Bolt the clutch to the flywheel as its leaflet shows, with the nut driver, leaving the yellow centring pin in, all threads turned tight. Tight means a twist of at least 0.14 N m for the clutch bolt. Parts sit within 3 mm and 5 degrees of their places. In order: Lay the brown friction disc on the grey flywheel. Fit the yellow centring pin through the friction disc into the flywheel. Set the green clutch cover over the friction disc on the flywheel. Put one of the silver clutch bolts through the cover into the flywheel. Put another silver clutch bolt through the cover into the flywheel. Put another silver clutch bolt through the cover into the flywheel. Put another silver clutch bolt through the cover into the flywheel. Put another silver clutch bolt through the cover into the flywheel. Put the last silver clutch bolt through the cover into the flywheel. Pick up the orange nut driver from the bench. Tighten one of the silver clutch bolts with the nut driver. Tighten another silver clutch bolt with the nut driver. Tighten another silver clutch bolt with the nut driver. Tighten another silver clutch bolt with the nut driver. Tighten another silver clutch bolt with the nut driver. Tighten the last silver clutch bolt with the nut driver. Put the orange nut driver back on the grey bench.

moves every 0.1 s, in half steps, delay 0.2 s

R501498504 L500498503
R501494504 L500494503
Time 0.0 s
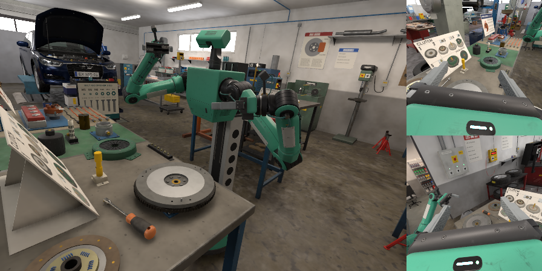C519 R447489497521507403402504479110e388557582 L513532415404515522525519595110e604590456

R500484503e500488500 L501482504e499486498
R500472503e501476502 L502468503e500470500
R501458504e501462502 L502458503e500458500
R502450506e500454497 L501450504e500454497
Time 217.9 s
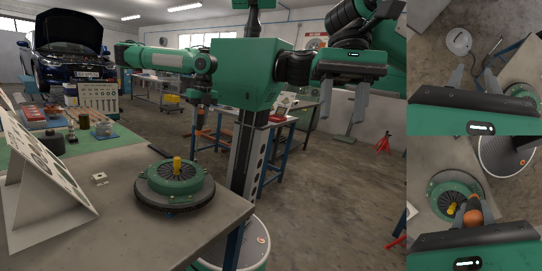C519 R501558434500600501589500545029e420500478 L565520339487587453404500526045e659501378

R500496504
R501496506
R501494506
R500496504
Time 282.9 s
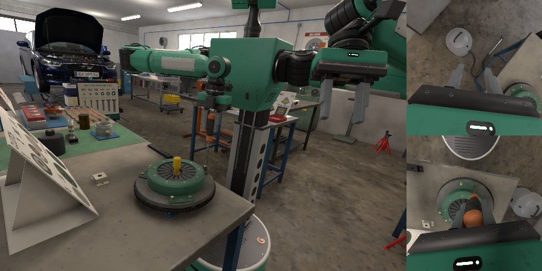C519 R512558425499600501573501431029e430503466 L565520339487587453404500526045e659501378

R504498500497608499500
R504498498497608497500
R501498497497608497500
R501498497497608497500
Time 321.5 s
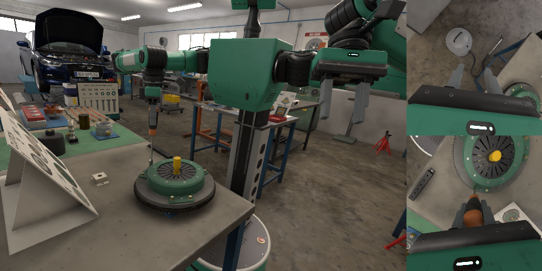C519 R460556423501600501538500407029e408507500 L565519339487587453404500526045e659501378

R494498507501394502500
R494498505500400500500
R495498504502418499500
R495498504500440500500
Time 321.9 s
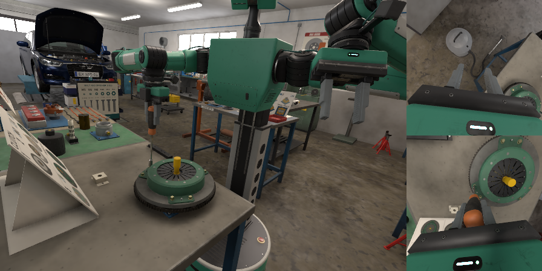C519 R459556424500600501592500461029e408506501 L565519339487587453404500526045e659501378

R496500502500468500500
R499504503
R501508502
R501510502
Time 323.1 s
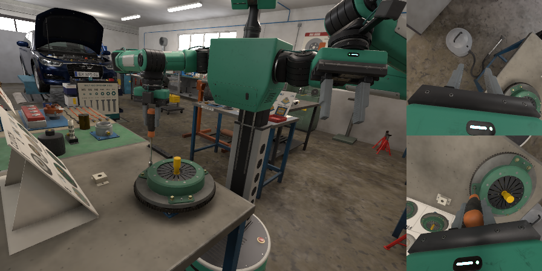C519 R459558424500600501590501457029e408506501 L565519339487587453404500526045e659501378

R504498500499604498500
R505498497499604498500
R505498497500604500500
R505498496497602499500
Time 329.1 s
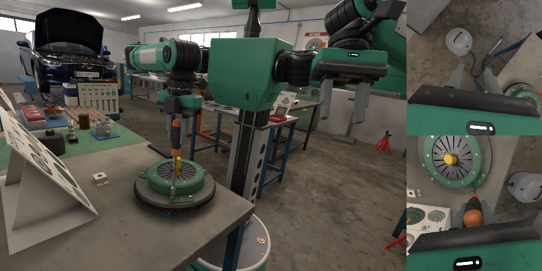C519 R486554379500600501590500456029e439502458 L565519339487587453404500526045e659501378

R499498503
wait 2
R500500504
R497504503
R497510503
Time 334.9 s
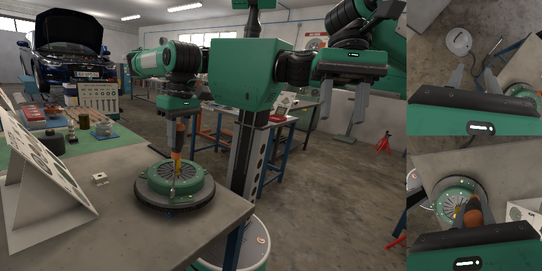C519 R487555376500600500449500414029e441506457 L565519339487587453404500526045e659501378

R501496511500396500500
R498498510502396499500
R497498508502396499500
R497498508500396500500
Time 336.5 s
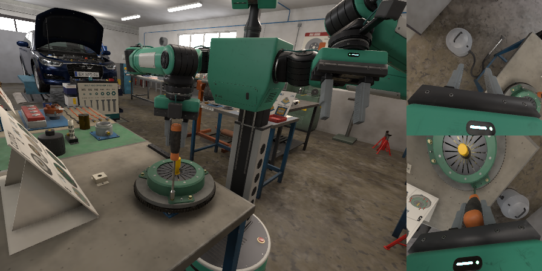C519 R485557379500600501600500494029e438503459 L565519339487587453404500526045e659501378

hold
R503498503500546500500
R506498504498592501500
R507498501498606501500
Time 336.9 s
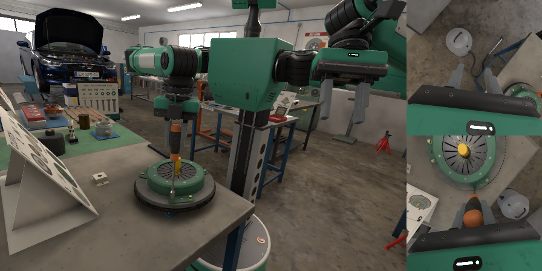C519 R485558379500600501598500480029e439503459 L565519339487587453404500526045e659501378

R504498500500608500500
R504498500499608498500
R504498498497608499500
R504498498498606501500e509516496
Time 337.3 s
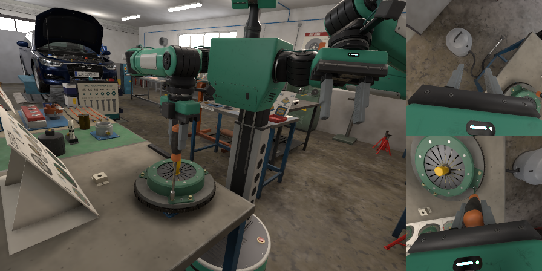C519 R486558378500600501553501415029e439505458 L565520339487587453404500526045e659501378

R503498497500608500500
R500498496499608498500
R498498496497608499500
R499498498497608499500
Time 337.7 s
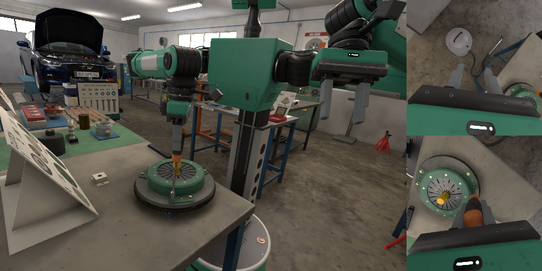C519 R487558377500600501475501403029e441507457 L565520339487587453404500526045e659501378

R497498497497608499500
R497498497497608499500
R495498498497608499500
R496498500497606499500
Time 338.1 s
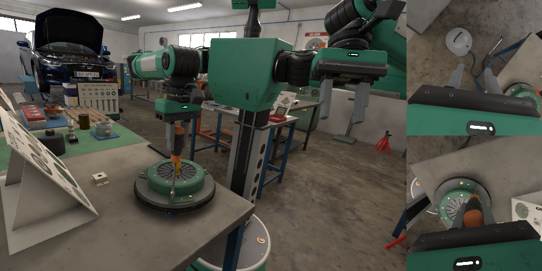C519 R486558376500600500408500461029e442509457 L565519339487587453404500527045e659501378

R494498501497606499500e504520500
R495498503497608499500
R493498503497608499500
R494498505497608499500
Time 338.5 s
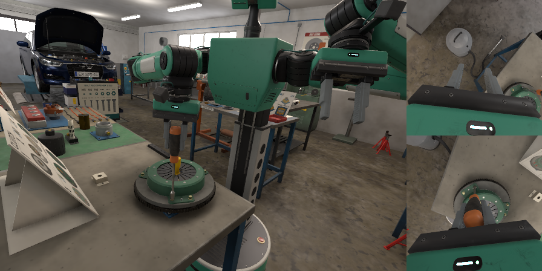C519 R485558375500600500405500531029e442512457 L565519339487587453404500526045e659501378

R494498507498610501500
R497498508498608501500
R497498508498606501500
R497498508498606501500
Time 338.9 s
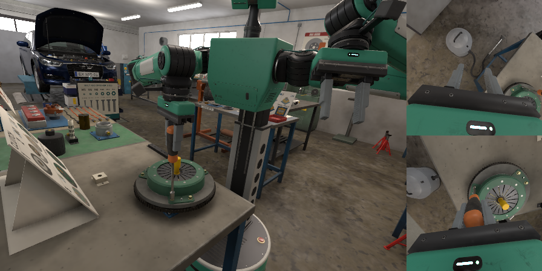C519 R483558376499600500457500590029e442514458 L565519339487587453404500526045e659501378

R498498510498608501500e507526501
R501498511498608501500
R502498508498602501500
R501494506500562500500
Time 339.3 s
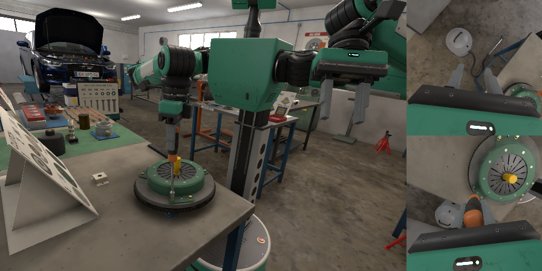C519 R483558378499600500536500593029e442519459 L565520339487587453404500526045e659501378

R500490504500524500500
R500486504
R500484504498492501500
R498490501500456500500
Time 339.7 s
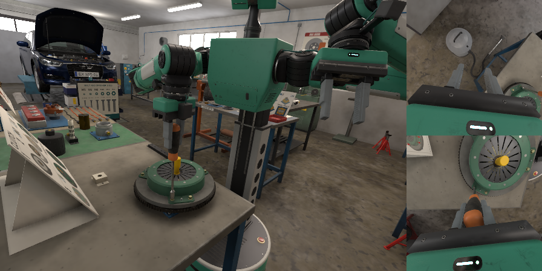C519 R483556378499600501560500580029e443520459 L565519339487587453404500526045e659501378

R497496499500418500500
R498498496500400500500
R500496496500396500500
R503496497500396500500
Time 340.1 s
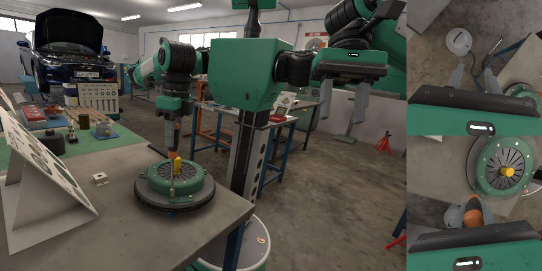C519 R483556377499600500513500599029e442516458 L565519339487587453404500526045e659501378

R504498498500394500500
R504496498500396500500
R504496498500398500500
R506498499500396500500
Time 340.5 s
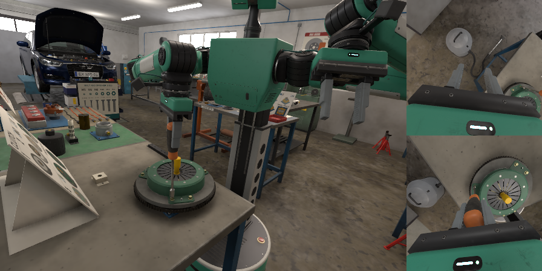C519 R484555376499600500432500574029e442512458 L565519339487587453404500526045e659501378

R504498500500396500500e507494492
R505496502502396499500
R506498504502396499500
R507498506499396498500
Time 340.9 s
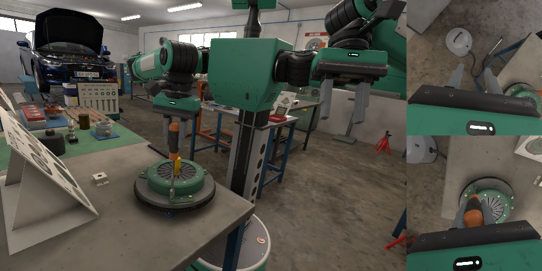C519 R485555375500600500401500514029e442510457 L565519339487587453404500526045e659501378

R505496506499396498500
R505496506500396500500
R506498508500396500500
R504498509500396500500
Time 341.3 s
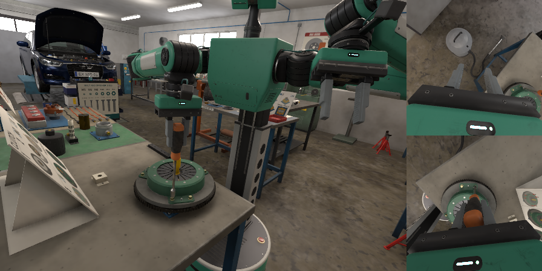C519 R486555376501600500420500440029e441507457 L565519339487587453404500526045e659501378

R501496511500396500500
R501496511500396500500
R500496509502396499500
R500498509503396501500
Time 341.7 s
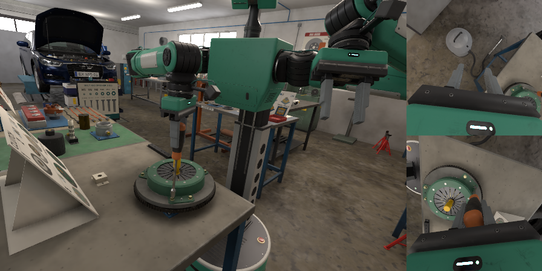C519 R487555377501600500486500401029e440505458 L565519339487587453404500526045e659501378

R498498510500396500500e500502500
R495498509500396500500
R495498509500396500500
R494496507500396500500
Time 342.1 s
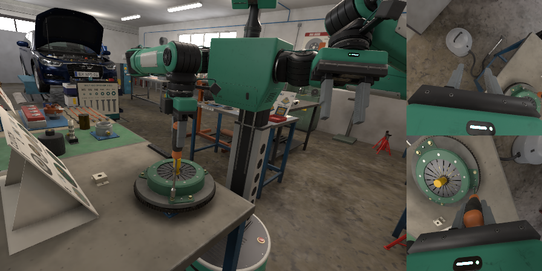C519 R486556378500600501560500420029e439504458 L565519339487587453404500526045e659501378

R494496505500400500500
R494498505500418500500
R495498504501442502500
R497500503501468502500
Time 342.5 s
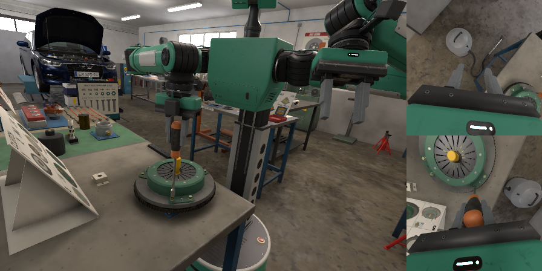C519 R485556379500600500598500479029e438503459 L565519339487587453404500527045e659501378

R501502502500488500500
R502508504
R500510504
hold
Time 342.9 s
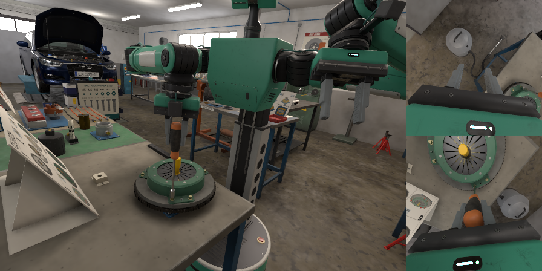C519 R485557379500600501600500494029e438503459 L565520339487587453404500526045e659501378

R499500503
hold
hold
R503498503500546500500
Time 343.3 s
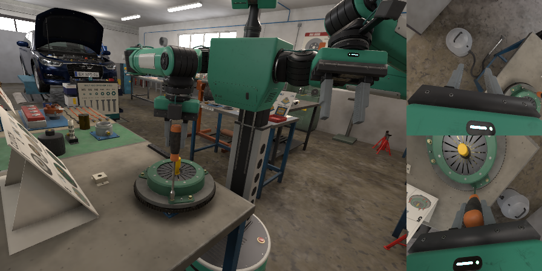C519 R485558379500600501600500494029e438503459 L565519339487587453404500526045e659501378

R506498504500590500500
R507498501498608501500
R507498501498608501500
R504496500499608498500e510518493
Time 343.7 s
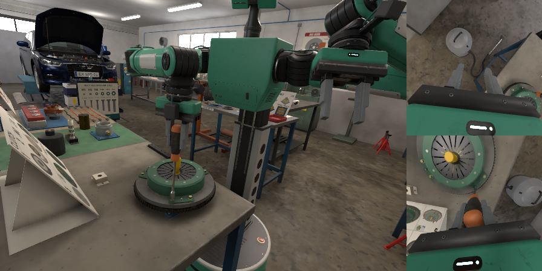C519 R486558379500600501582501443029e439504458 L565519339487587453404500526045e659501378

R504496498499608498500
R503498497499608498500
R503498497499608498500
R501498497497608499500
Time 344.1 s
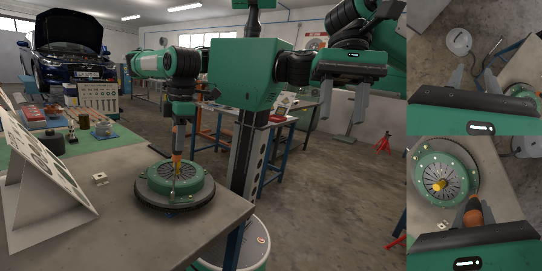C519 R487558378500600501516501401029e440507458 L565520339487587453404500526045e659501378

R501498497497608499500
R498498496497608499500
R497498497497610499500
R495498498497610499500
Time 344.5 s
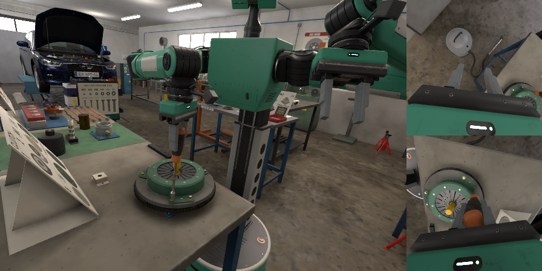C519 R487558376500600500439500420029e441508457 L565519339487587453404500527045e659501378

R495498498497608499500e507518497
R493498499497608499500
R494498501497608499500
R493498503497608499500
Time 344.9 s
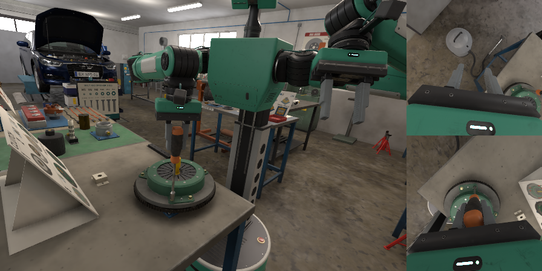C519 R485558375500600500400500490029e442511457 L565520339487587453404500526045e659501378

R493498503498608501500
R494498505498608501500
R494498507498608501500
R495498509498606501500e503522503
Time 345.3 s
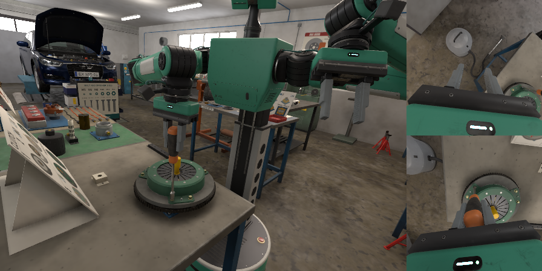C519 R484558376500600500432500573029e442513457 L565519339487587453404500526045e659501378

R495498509498608501500
R498498510498608501500
R498498510498608501500e499504503
R500498509498608501500e498496501
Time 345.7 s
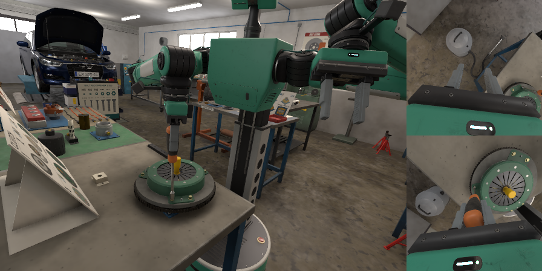C519 R483558377500600500496500600029e442518458 L565519339487587453404500526045e659501378

R502496508498602501500e502500499
R501492506498562501500
R500488504500522500500
R500486504
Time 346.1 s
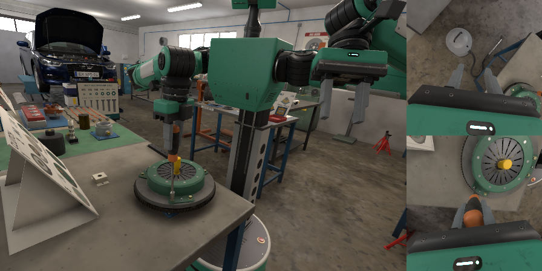C519 R483558378500600500559500581029e442518459 L565519339487587453404500526045e659501378

R502486504498494501500
R500490500500456500500
R497496499500416500500
R498498496500400500500
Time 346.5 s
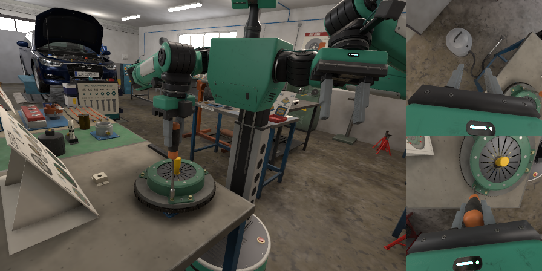C519 R483556378500600500541500591029e441516459 L565519339487587453404500526045e659501378

R500498496500398500500
R501496497500396500500
R504496498500396500500
R504496498500396500500
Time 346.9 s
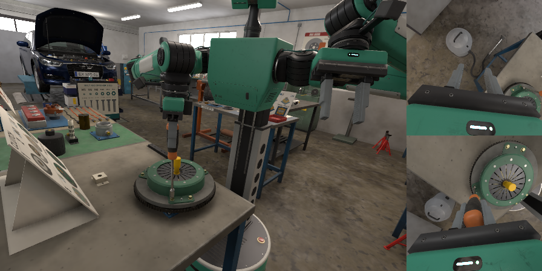C519 R483556377500600500474500597029e441512458 L565520339487587453404500526045e659501378

R504496498500398500500
R506498499500396500500
R506498499500396500500
R505496502500398500500
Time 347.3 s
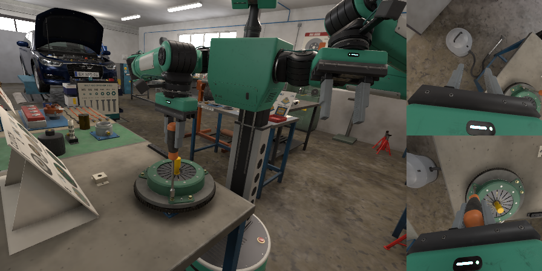C519 R484556376500600500413500550029e441509457 L565519339487587453404500526045e659501378

R506496504499396498500
R507498506499396498500e503498497
R505498506500396500500e505500496
R505498506500396500500
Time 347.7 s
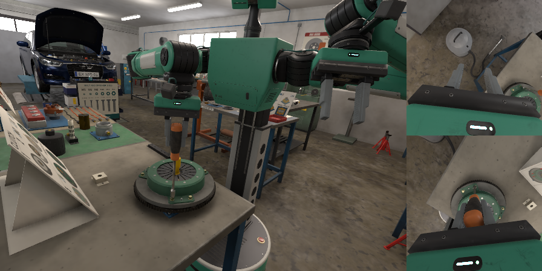C519 R486556376501600499406500465029e441507457 L565520339487587453404500526045e659501378

R504496509500396500500
R502496510500398500500
R502498510500398500500
R502498510503396501500
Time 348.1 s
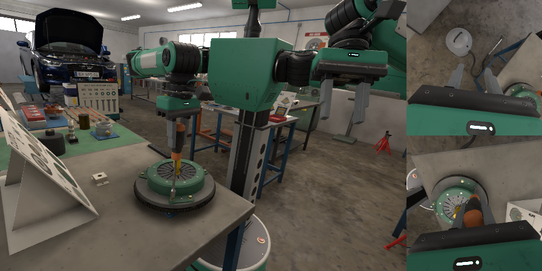C519 R487556377501600499458500409029e440505457 L565519339487587453404500526045e659501378

R500496509503396501500
R500496509500396500500
R498498510500396500500
R495498509500396500500
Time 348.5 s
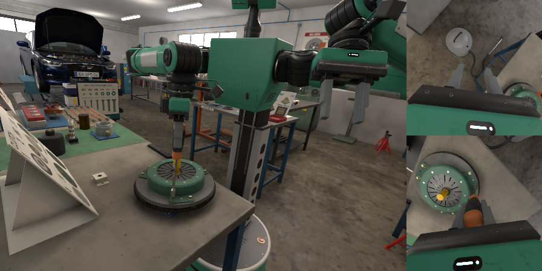C519 R487556378500600500534500406029e440503458 L565520339487587453404500526045e659501378

R493496510502396499500
R493496508502396499500
R494498505500400500500
R495498504500418500500
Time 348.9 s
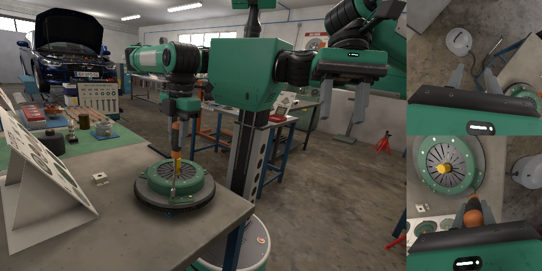C519 R486556379500600501586500449029e439502458 L565519339487587453404500526045e659501378

R497498503500440500500
R497500503500468500500
R500504504500490500500
R500508504
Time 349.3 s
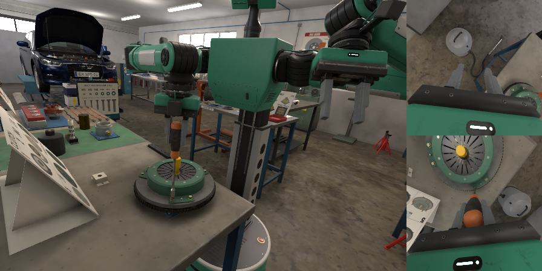C519 R485556379500600501600500493029e438501459 L565519339487587453404500526045e659501378

R499510503
hold
hold
hold
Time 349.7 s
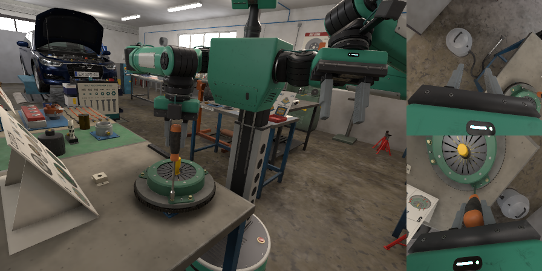C519 R485558379500600501600500493029e438502459 L565520339487587453404500526045e659501378

R504498505498544501500e506510495
R508498503498590501500
R507498501500608500500
R506498499499606498500
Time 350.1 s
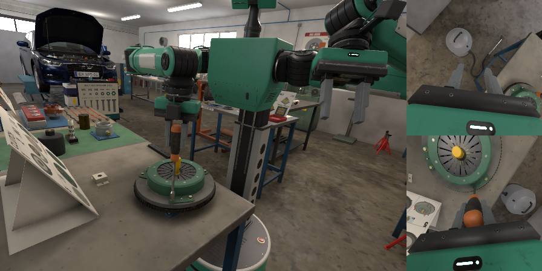C519 R486558379500600500592500461029e439503459 L565519339487587453404500526045e659501378

R505498497499606498500
R505498497499608498500
R504498498497608499500
R503498497497608499500
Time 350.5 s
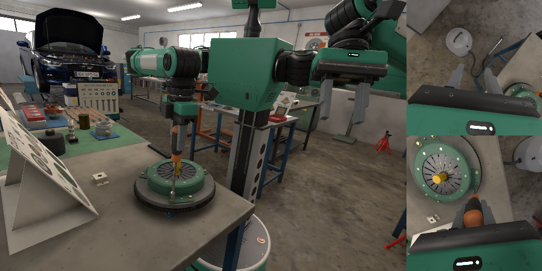C519 R487558378500600501536501407029e440505458 L565519339487587453404500526045e659501378

R500498496499608498500e510514493
R500498496499608498500
R498498496497608499500
R497498497497610499500
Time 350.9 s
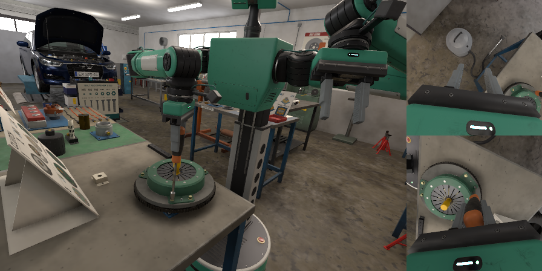C519 R487558377500600501457501410029e441506457 L565520339487587453404500526045e659501378

R495498498497608499500
R495498498497606499500e504518500
R494498501497608499500
R494498501497608499500
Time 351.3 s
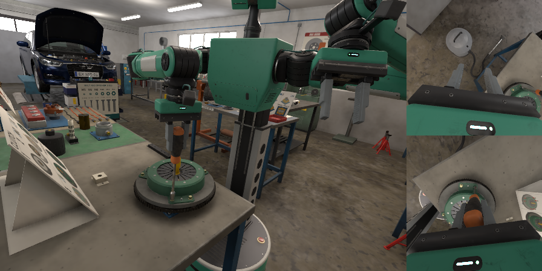C519 R485558375500600500402500480029e442509457 L565519339487587453404500526045e659501378

R493498503497610499500
R494498505498608501500
R494498505498608501500
R494496507498608501500
